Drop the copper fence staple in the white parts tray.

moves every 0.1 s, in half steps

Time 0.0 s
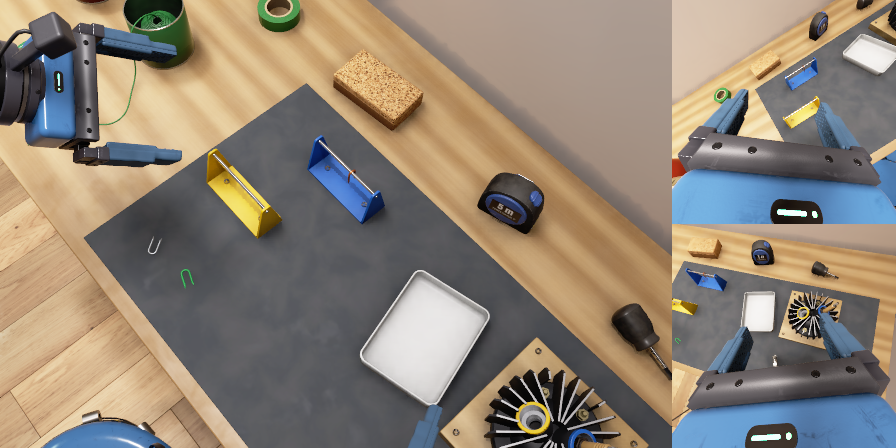C564 R533636267533570563590495458094e440605199 L460635348576559529507536407094e368606267

hold
L508502502502504501500
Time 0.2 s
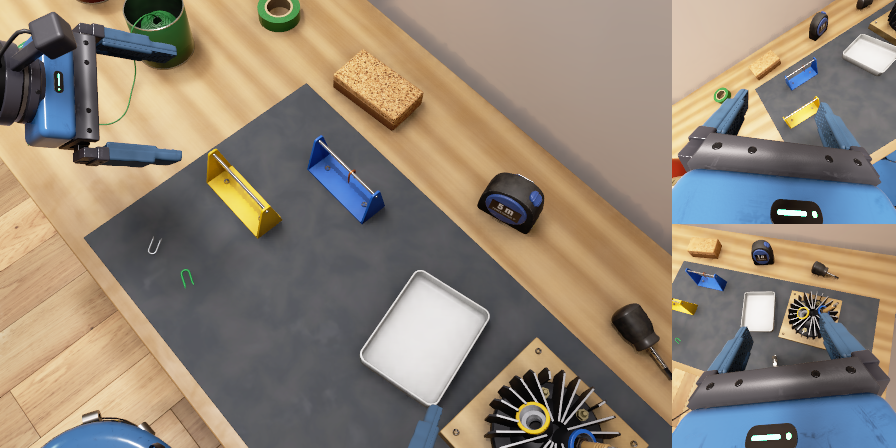C564 R533636267533570563590495458094e440605199 L461635348576559528507536407094e368606267

L520506505502510504500
L536512509504520505500
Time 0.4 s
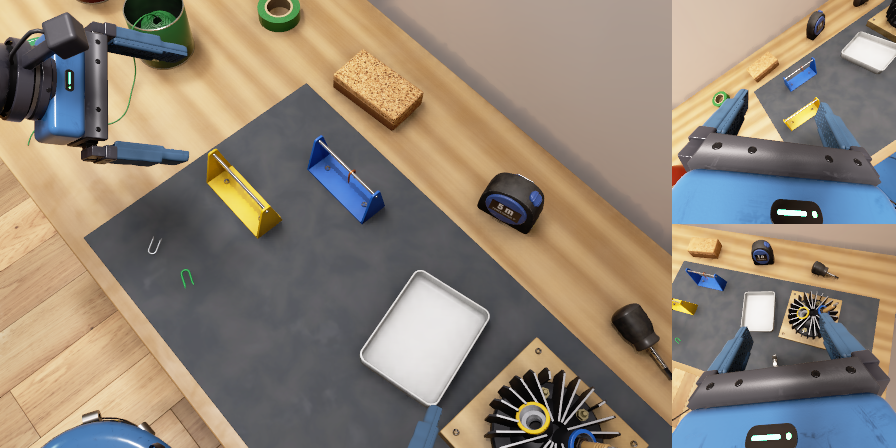C564 R532636267533570563590495458094e440605199 L463636349576560525502537407094e370606269

L553518512505530507500
L563522515506536510500
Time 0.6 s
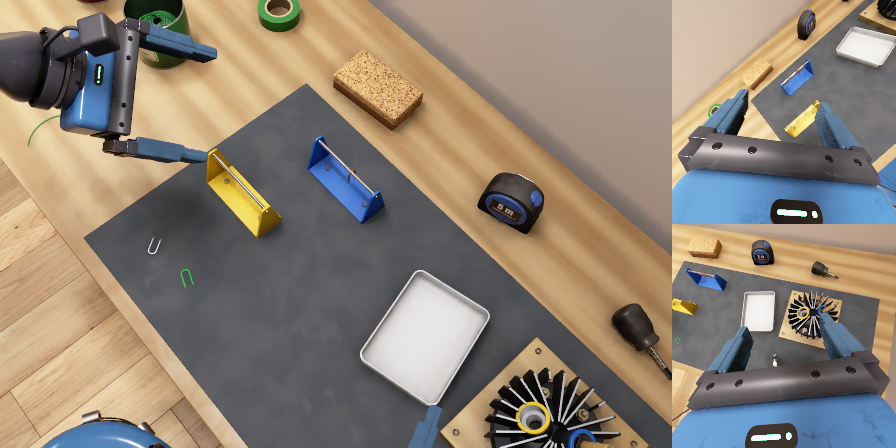C564 R532636267533570563590495458094e440605199 L468638350577561519492539408094e374607275

L563524515508536509485
L560528512508536509500
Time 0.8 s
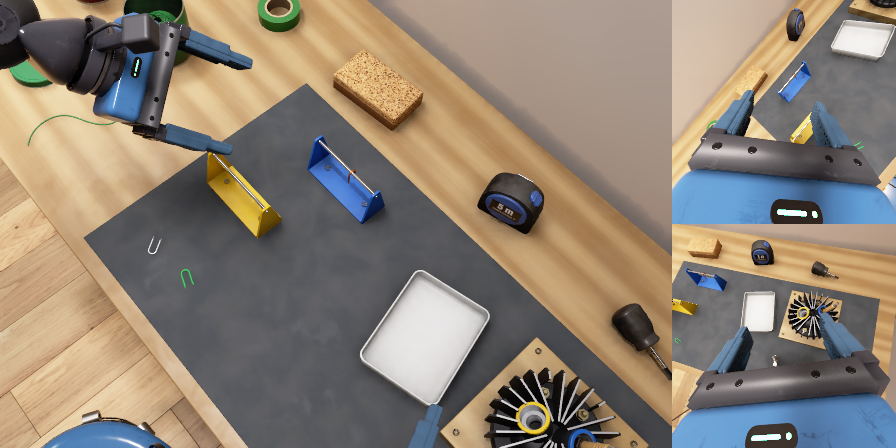C564 R533636267533570563590495458094e440605199 L477641352576564508475541412079e380607283

L558530511507536508486
L557534510507536508500
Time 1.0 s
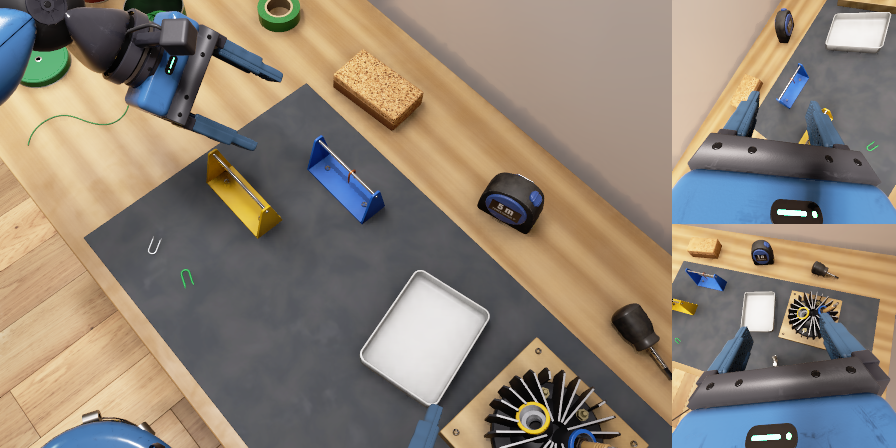C564 R533636267533570563590495458094e440605199 L484645353575566499462542418066e387606290

L553540508507536511488
L548546505507534511500
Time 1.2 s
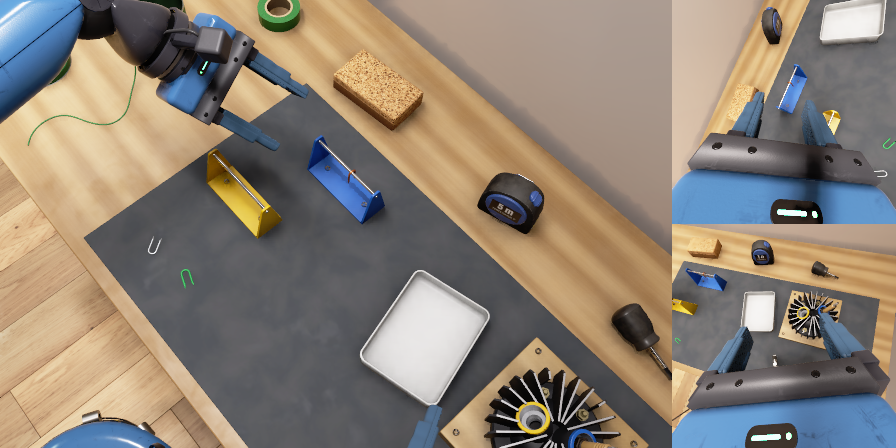C564 R533636267533570563590495458094e440605199 L489650354571570491449543425054e393603298

L542550503507534508500
L531546499507530508500
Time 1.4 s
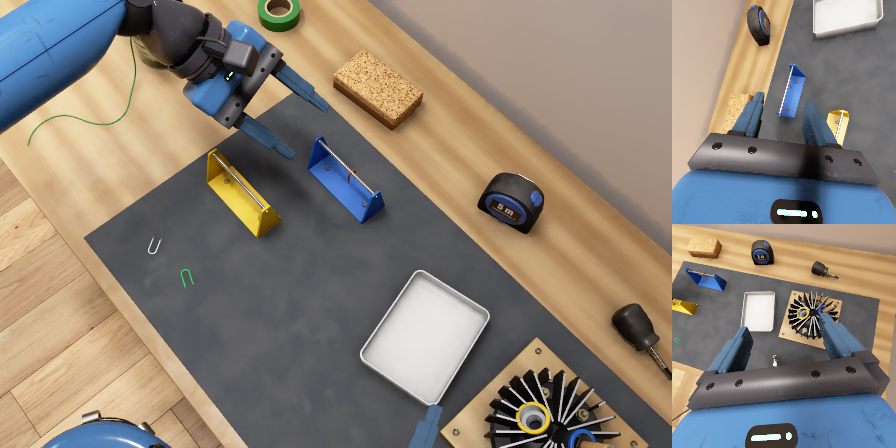C564 R533636267533570563590495458094e440605199 L494656354568572484438543434054e400600304

L518536497505522507500
L506522497502512504500
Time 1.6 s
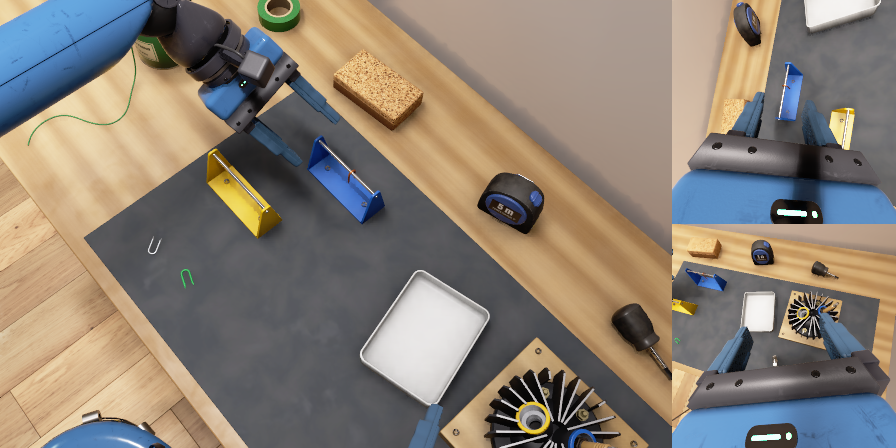C564 R533636267533570563590495458094e440605199 L496659354564574480433542439054e404598308

L501508498
hold
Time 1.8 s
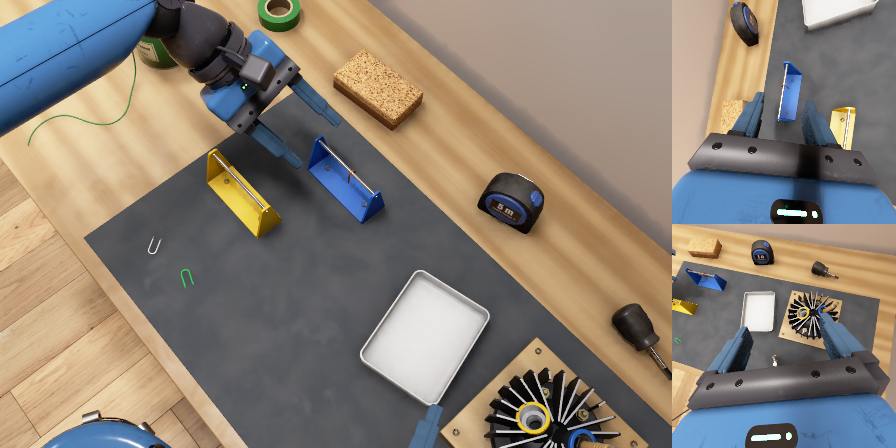C564 R533636267533570563590495458094e440605199 L496660354564574480432542440054e405597309

hold
L501500498500500500497
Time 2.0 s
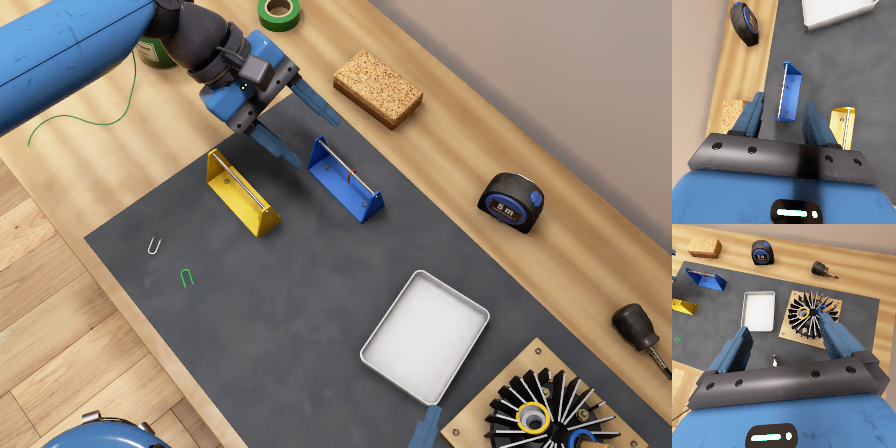C564 R532636267533570563590495458094e440605199 L495660354564574480432542440054e405597309

L508508498
L516518496
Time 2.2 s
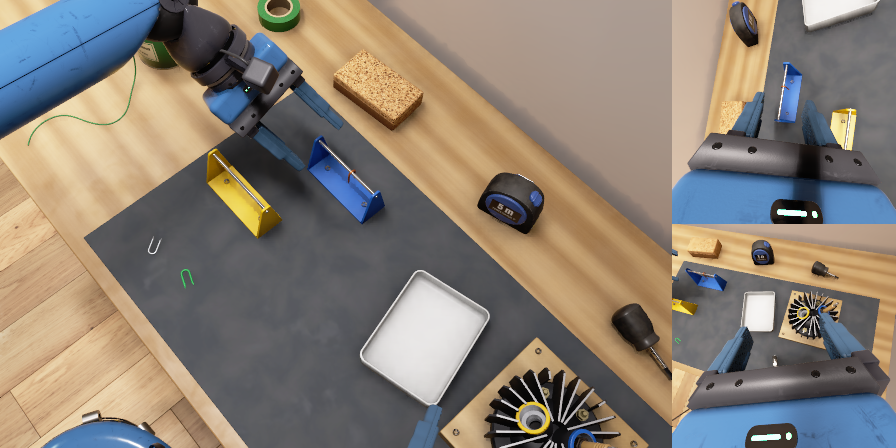C564 R533636267533570563590495458094e440605199 L497661353564574480432542440052e406597309

L531532490
L545546487500502500495
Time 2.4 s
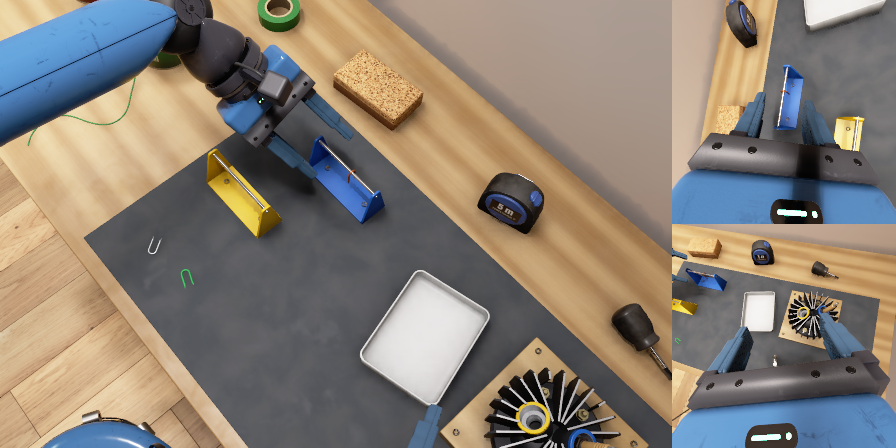C564 R532636267533570563590495458094e440605199 L501665352564574479432542440046e409595311

L545546487
L537538489500500500497
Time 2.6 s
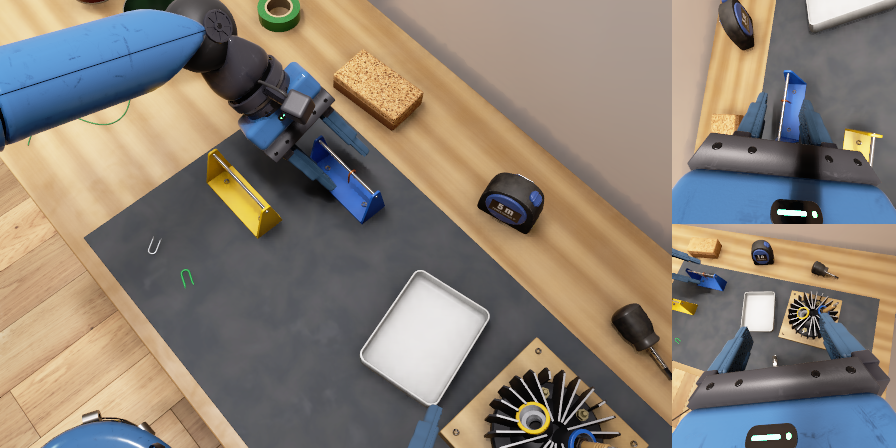C564 R533636267533570563590495458094e440605199 L505669351564574479432542440046e415590314

L526528492
L515518495
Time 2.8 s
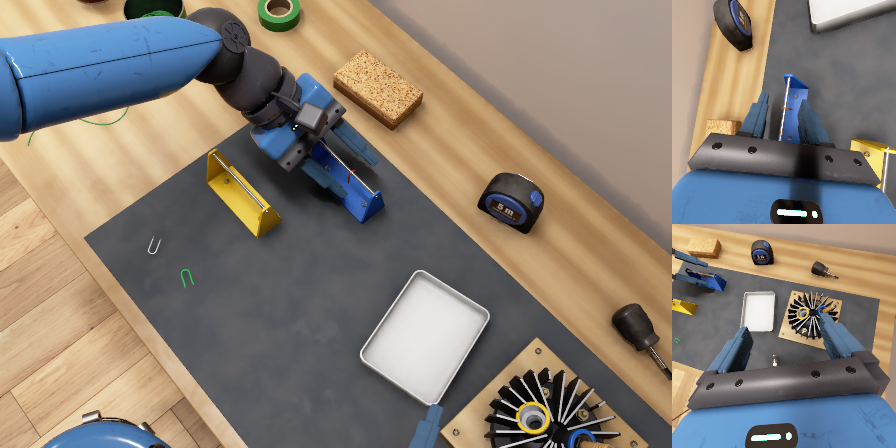C564 R533636267533570563590495458094e440605199 L508673350564574479432542440043e420586318

L506508497
L501502498502500501500
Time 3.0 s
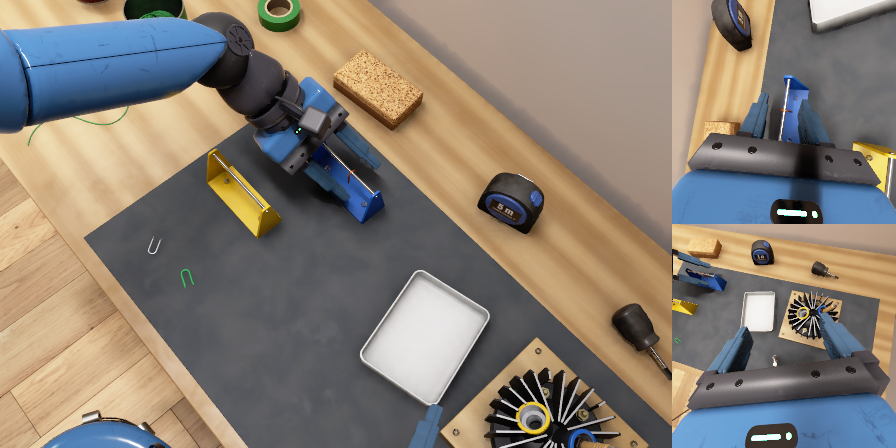C564 R533636267533570563590495458094e440605199 L509674350564574479432542440043e423583319

hold
L500498500500500500460
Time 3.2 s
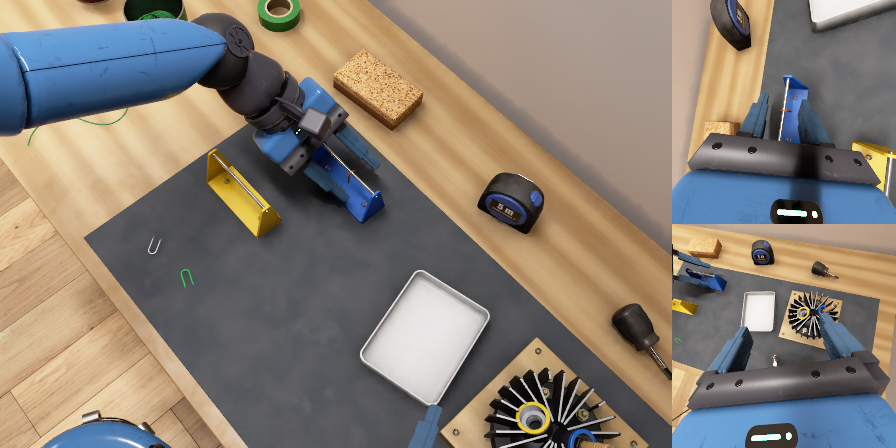C564 R533636267533570563590495458094e440605199 L509674350564574479432542441043e423583319

L500498500500500500460
L500500500500500500460
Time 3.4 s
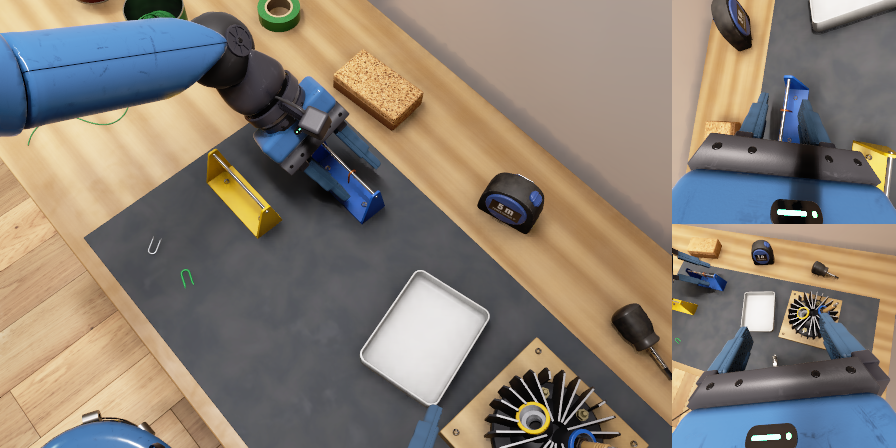C564 R533636267533570563590495458094e440605199 L509674350564574479432542441037e422583319

hold
L500500500500500500470
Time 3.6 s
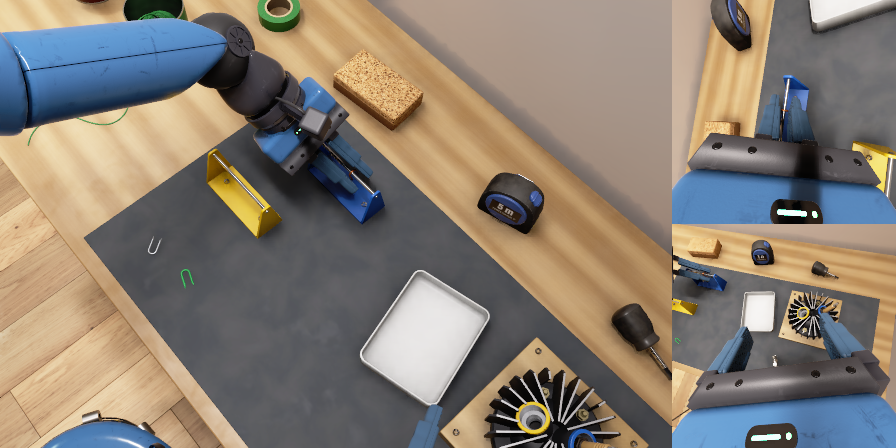C564 R533636267533570563590495458094e440605199 L509674350564574479432542440011e423583319

hold
hold
hold
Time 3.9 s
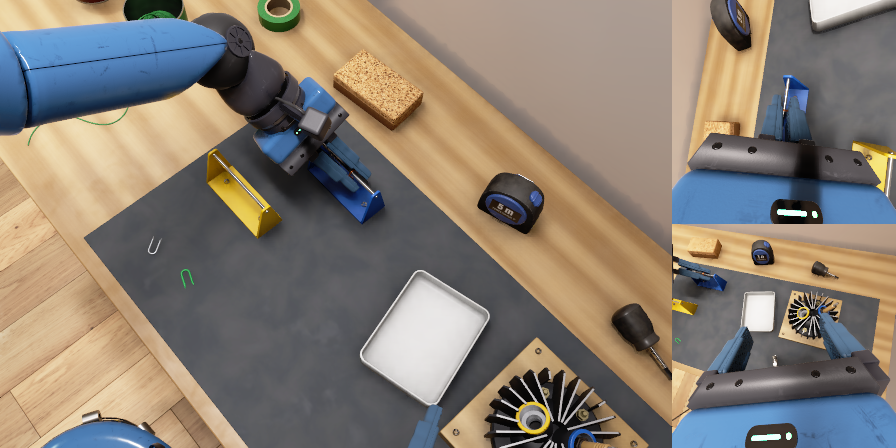C564 R533636267533570563590495458094e440605199 L509674350564574479432542440011e423583319

hold
hold
L498488496
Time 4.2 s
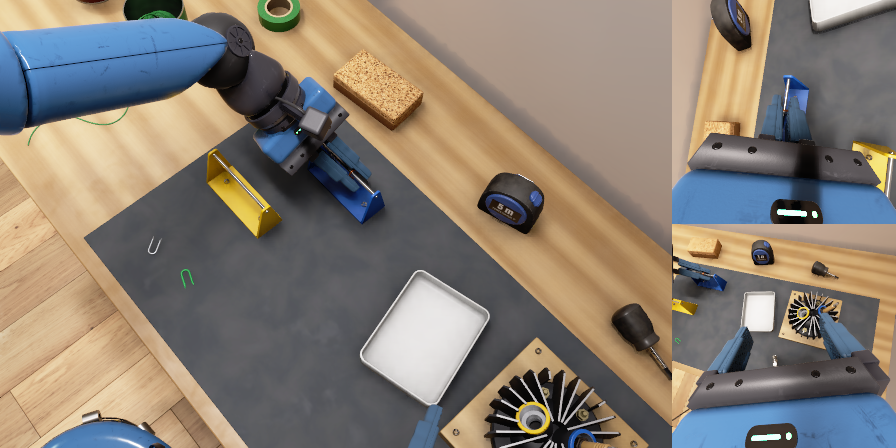C564 R533636267533570563590495458094e440605199 L509674350564574479432542440011e423583319

L492476493
L485460487
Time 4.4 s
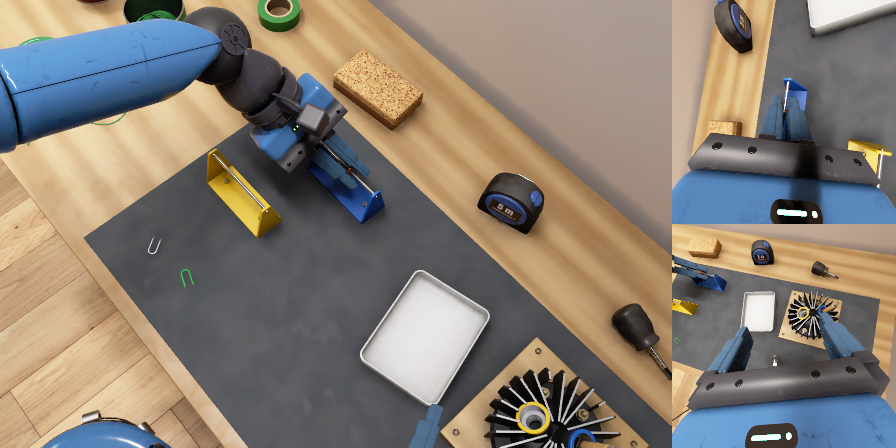C564 R533636267533570563590495458094e440605199 L508671349564574480432542441011e418588315

L483448481498496499500
L492444463493486500500
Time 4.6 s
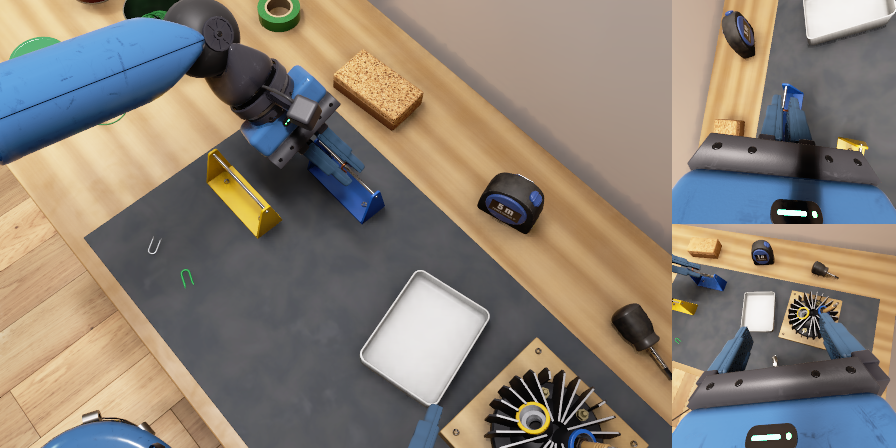C564 R533636267533570563590495458094e440605199 L506664346564574481433542438011e412594309

L507446444487478502500
L523466437483472502500
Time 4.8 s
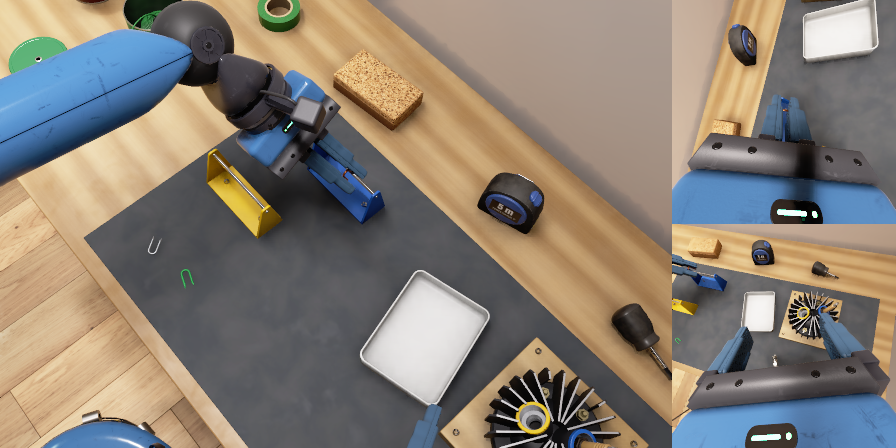C564 R532636267533570563590495458094e440605199 L507659340565574483439538430011e408598303

L535488439482470503500
L539500444482470503500
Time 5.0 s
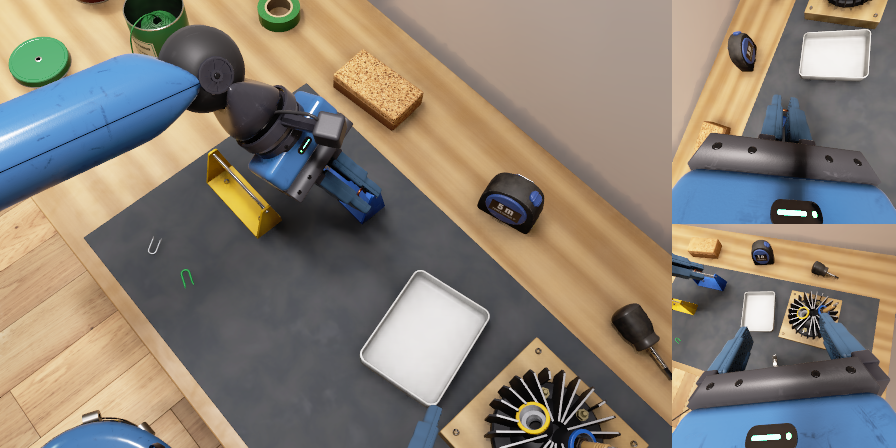C564 R533636267533570563590495458094e440605199 L511658333566574486448532421011e407599299

L537502448483468502500
L534502448483468502500
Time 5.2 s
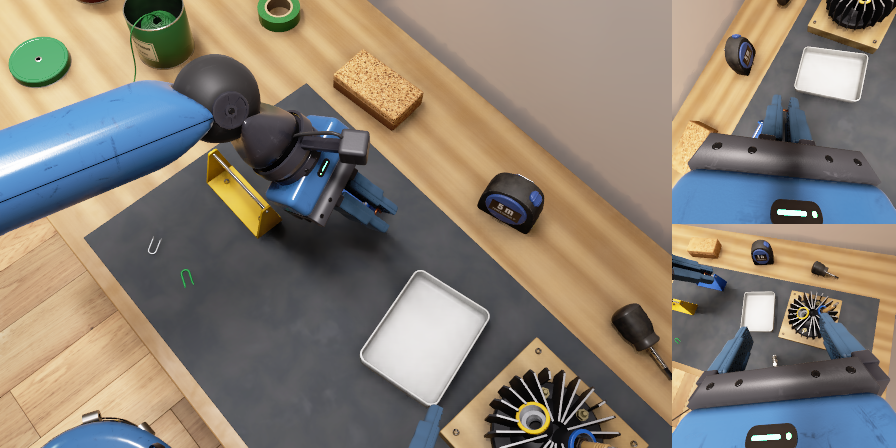C564 R533636267533570563590495458094e440605199 L515659327567573489458526413011e407600296

L532500449483470502500
L532498449482470503500
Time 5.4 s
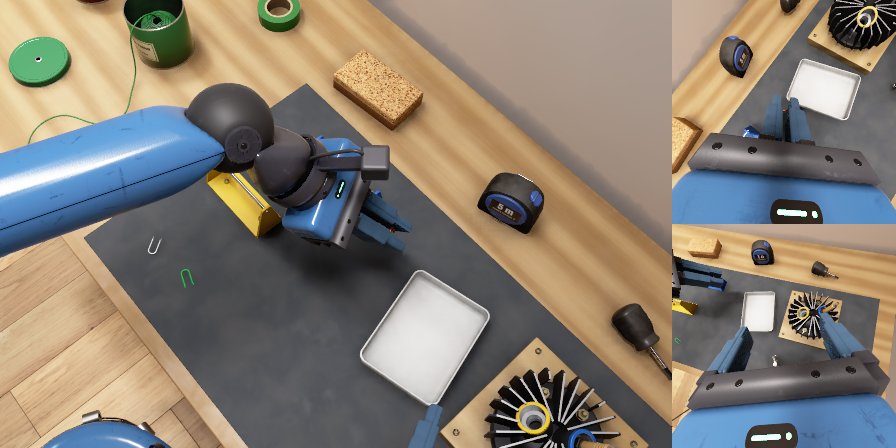C564 R533636267533570563590495458094e440605199 L519659322567573492468519407011e408600294

L534500448484468504500
L538504446485468503500
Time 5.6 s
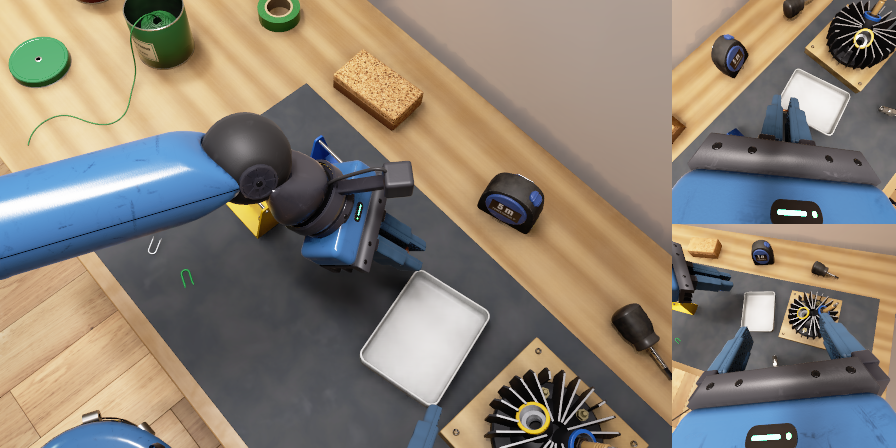C564 R532636267533570563590495458094e440605199 L523659316567574496479513403011e410600292

L538510443483470502500
L536520445485472503500
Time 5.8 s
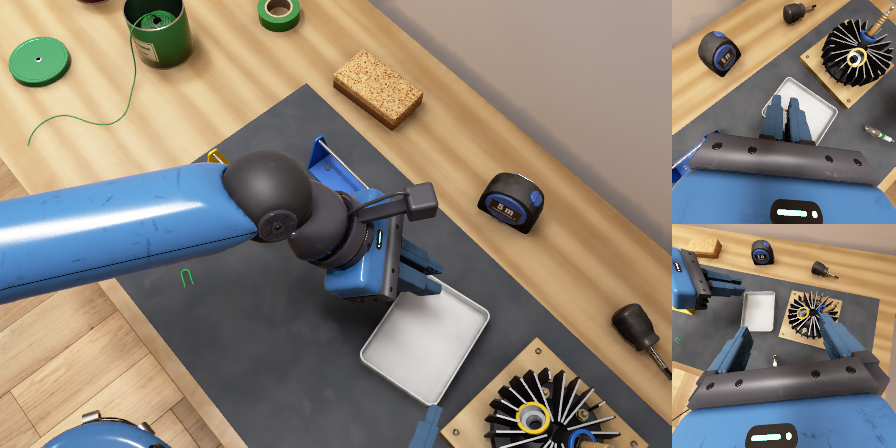C564 R533636267533570563590495458094e440605199 L527661310567574498490507401011e412599289

L533530447486474504500
L525530461490482501500
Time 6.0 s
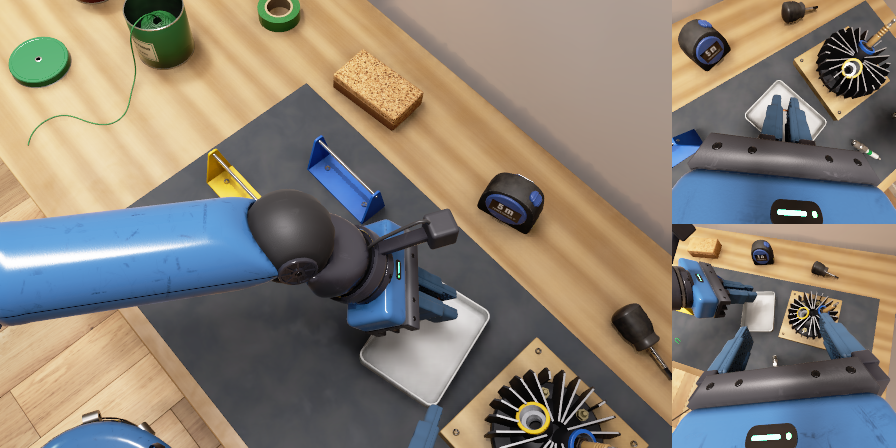C564 R533636267533570563590495458094e440605199 L530663305566575501498503400011e416597288

L513524477493490500500
L506512490
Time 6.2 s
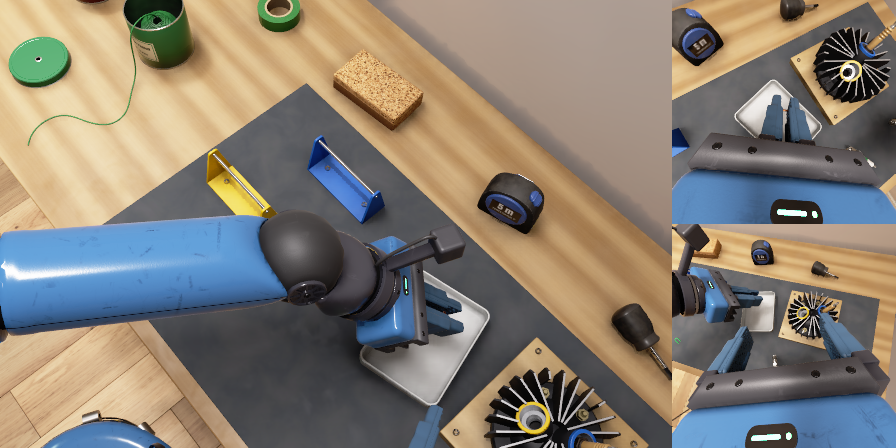C564 R533636267533570563590495458094e440605199 L532667302566575501502500400011e419596287

L501504498500498500500
hold
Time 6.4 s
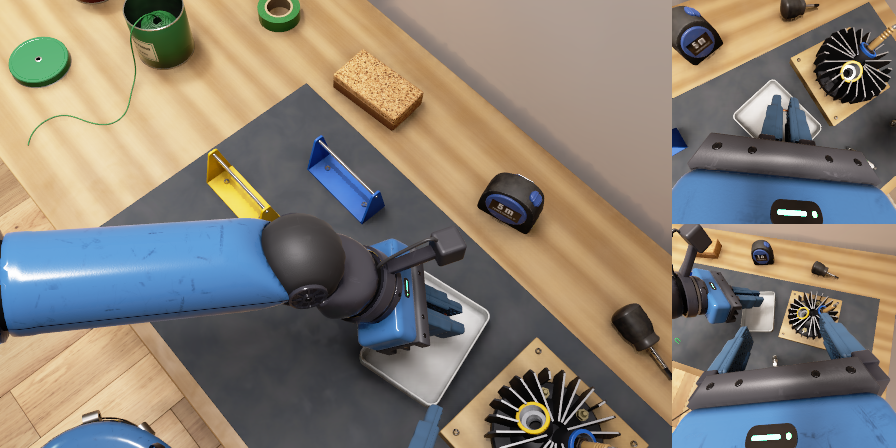C564 R533636267533570563590495458094e440605199 L532667302566575502503500400011e420596287

hold
L498510499
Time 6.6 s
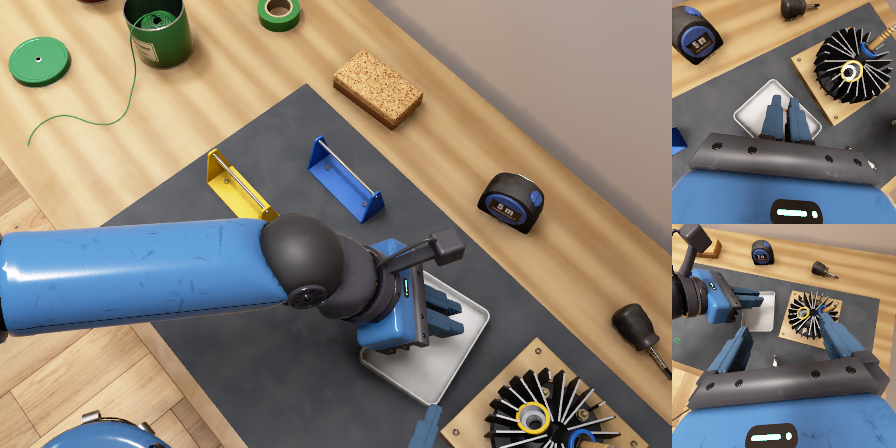C564 R533636267533570563590495458094e440605199 L532667302566575502503500400011e419596287

L498526499
L501540498
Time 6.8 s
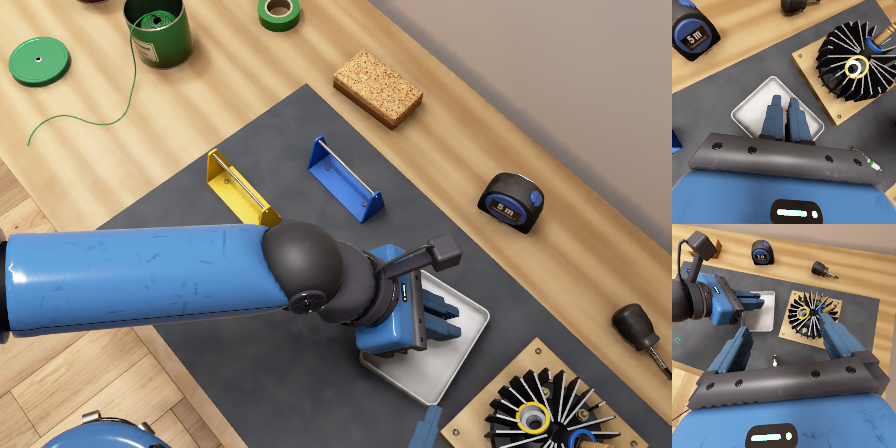C564 R533636267533570563590495458094e440605199 L532671302566575502503500400011e421595287

L500548500
L500540500
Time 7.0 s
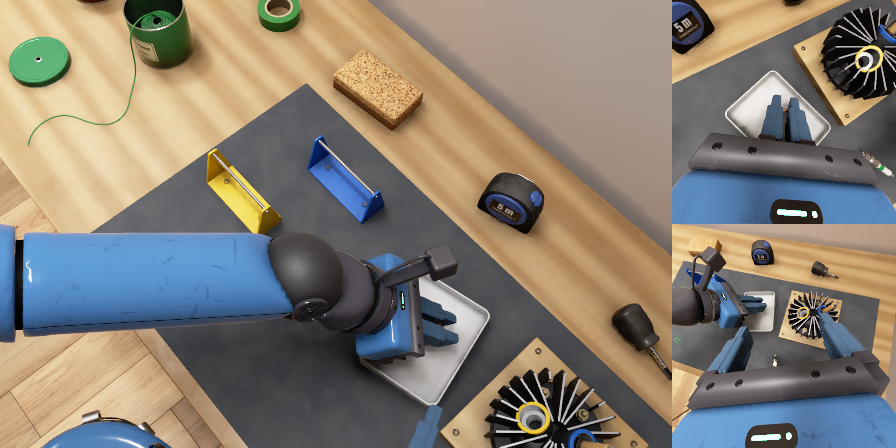C564 R533636267533570563590495458094e440605199 L532676302566575502503500400011e424593288

L500528500
L498514499
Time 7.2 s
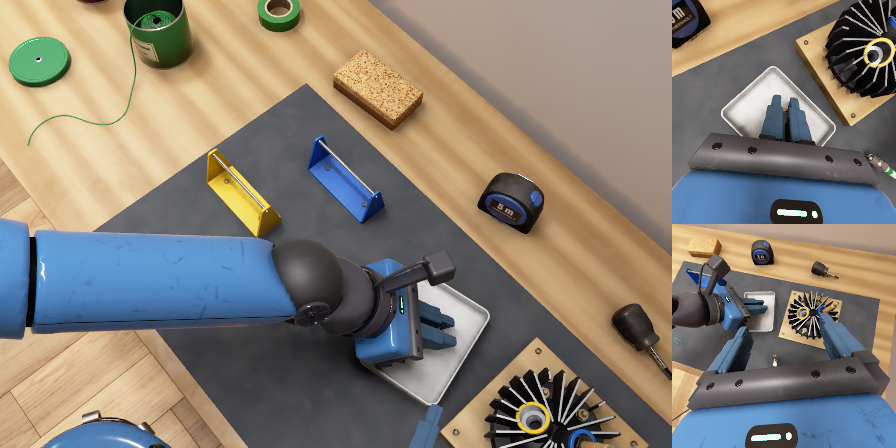C564 R533636267533570563590495458094e440605199 L532679302566575502503500400011e427591288

hold
hold
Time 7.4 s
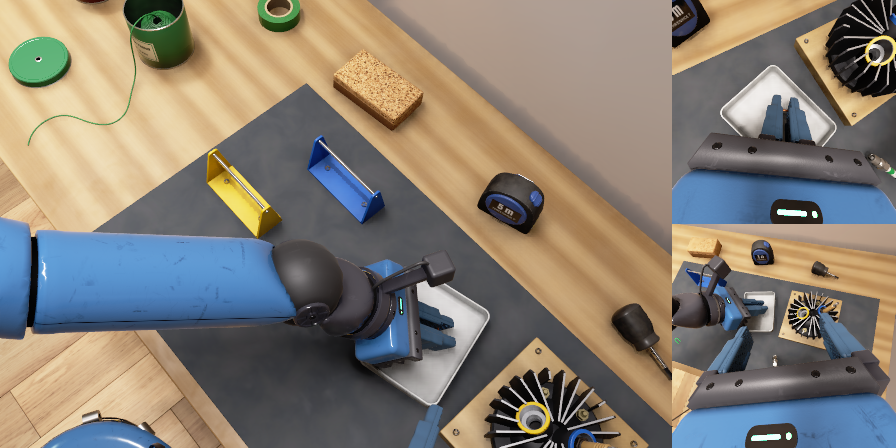C564 R533636267533570563590495458094e440605199 L532679302566575502503500400011e428591288

hold
L500498500500500500519
hold
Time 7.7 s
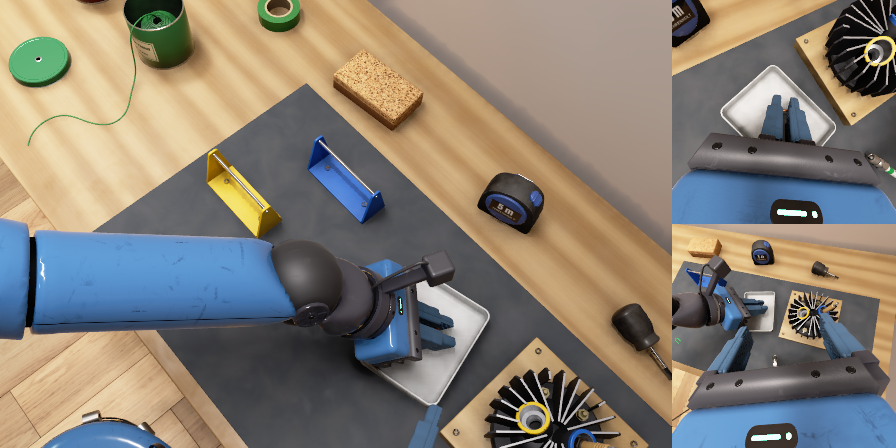C564 R533636267533570563590495458094e440605199 L532679302566575502503500400011e427591288

L500500500
hold
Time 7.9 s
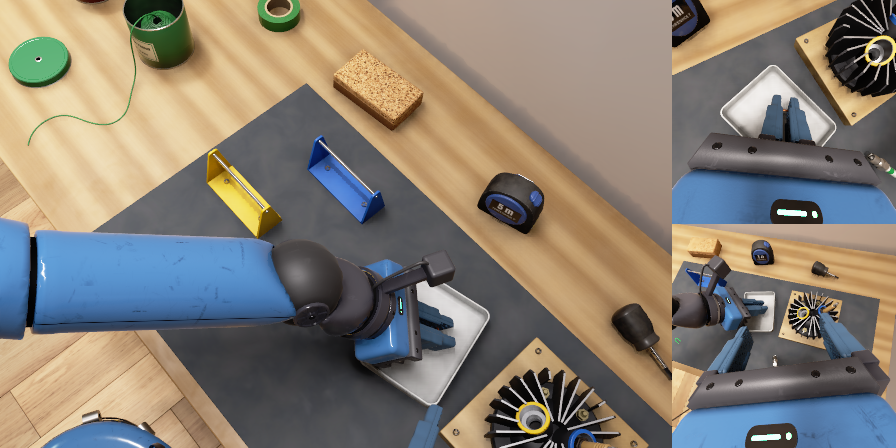C564 R533636267533570563590495458094e440605199 L532679302566575502503500400016e427591288

hold
hold
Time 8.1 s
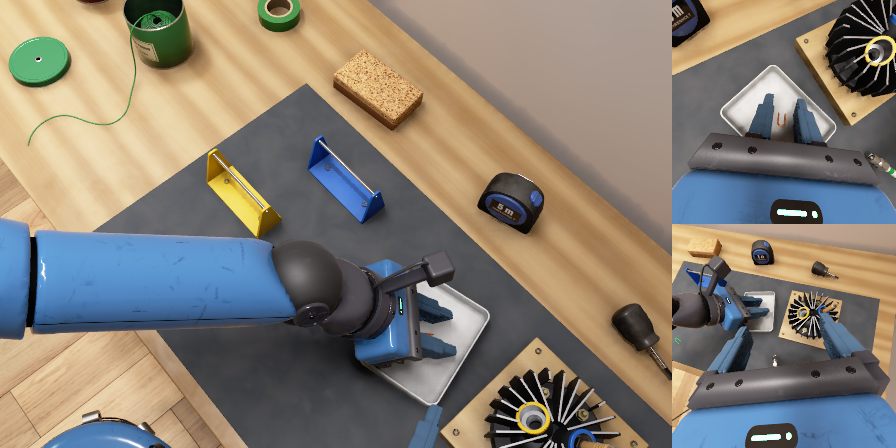C564 R533636267533570563590495458094e440605199 L532679302566575502503500400030e428591288

L500496500
L500486500
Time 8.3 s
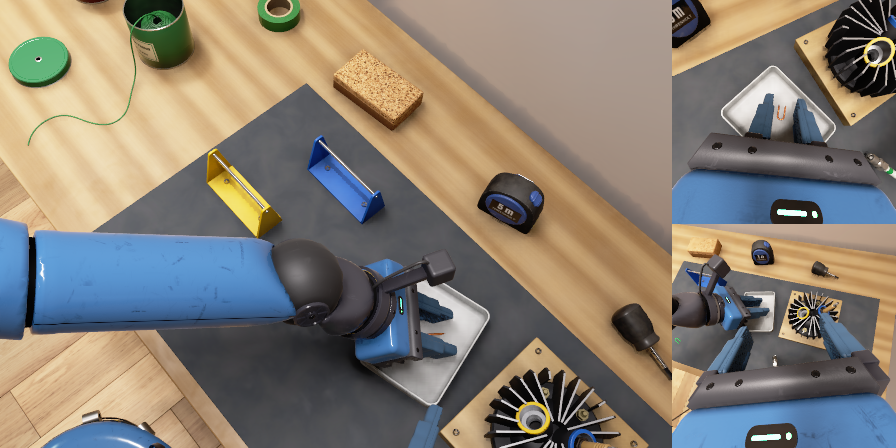C564 R533636267533570563590495458094e440605199 L532678302566575502503500400030e427591288

L497472501500500500535
L490448501
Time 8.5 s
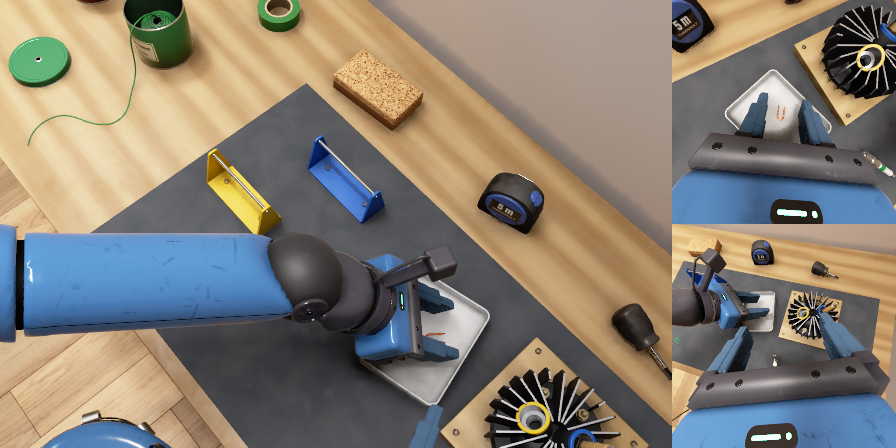C564 R533636267533570563590495458094e440605199 L532674302566575502503500400051e424593288

L479428500500500500540
L469420498500500500536
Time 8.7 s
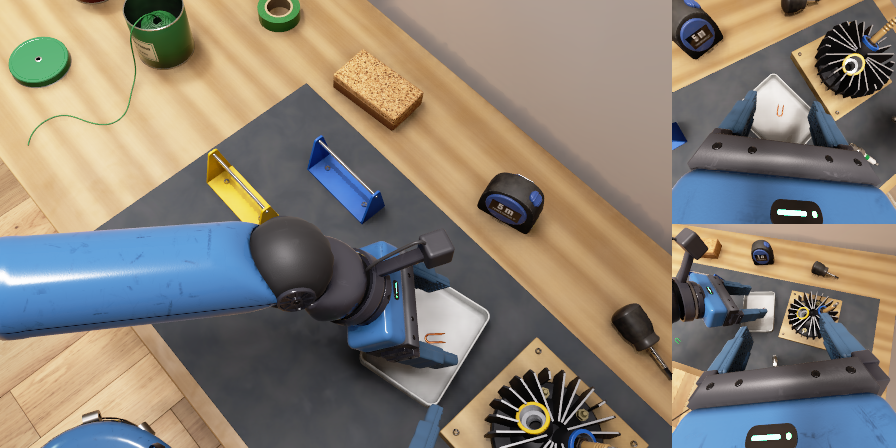C564 R533636267533570563590495458094e440605199 L529665302566575502503500400080e417597286

L459420499
L465440501
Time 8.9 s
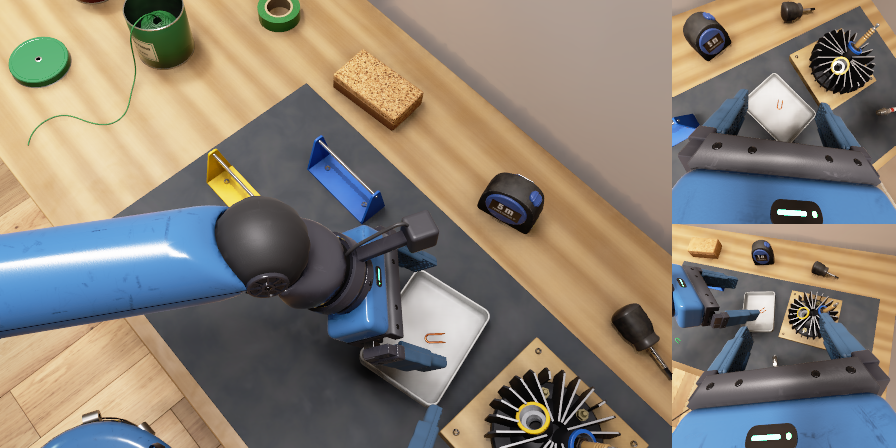C564 R532636267533570563590495458094e440605199 L524657302566575502503500400094e409601285

L477462500
L490482501
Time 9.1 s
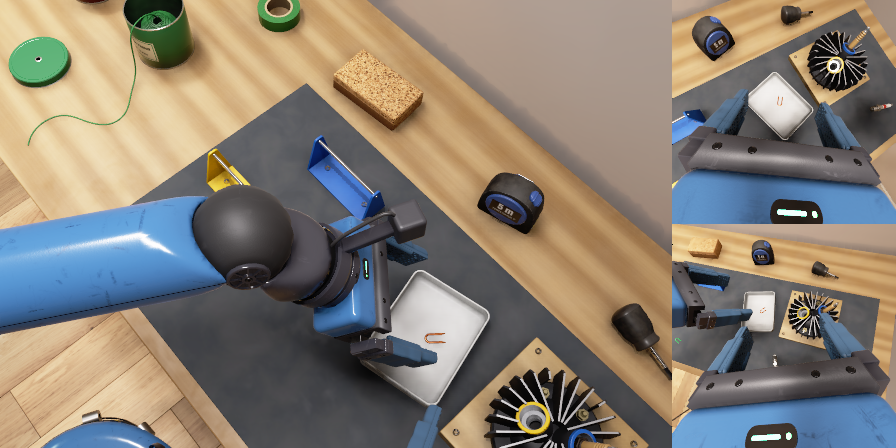C564 R532636267533570563590495458094e440605199 L522654302566575502503500400094e406602285

hold
hold
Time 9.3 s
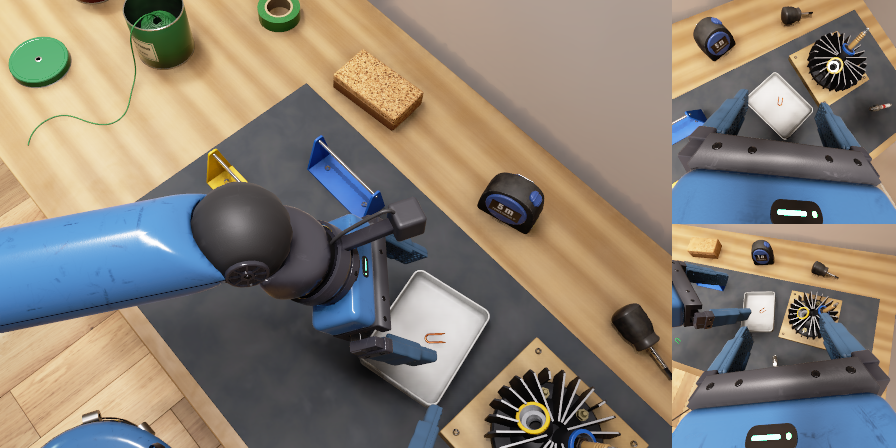C564 R533636267533570563590495458094e440605199 L522654302566575502503500400094e406602284

hold
hold
hold
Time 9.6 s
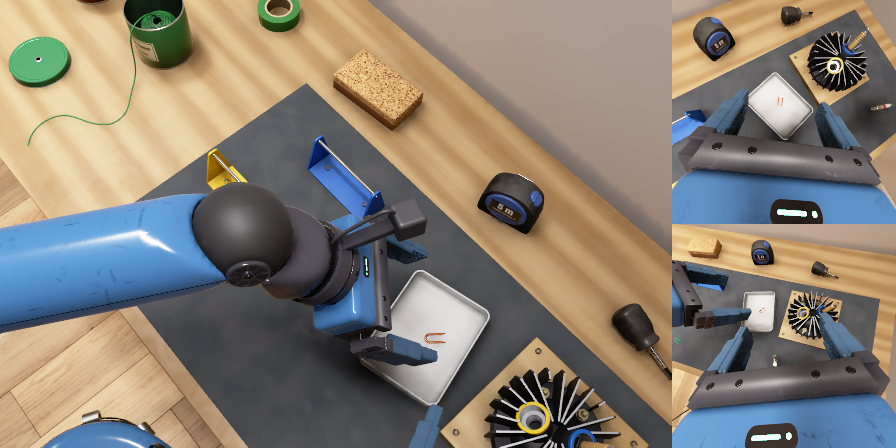C564 R533636267533570563590495458094e440605199 L522654302566575502503500400094e406602285

hold
hold
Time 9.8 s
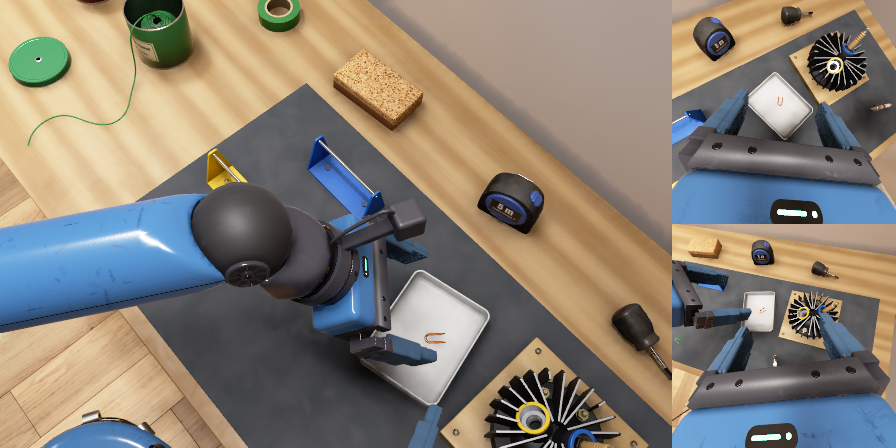C564 R533636267533570563590495458094e440605199 L522654302566575502503500400094e406602285

hold
hold
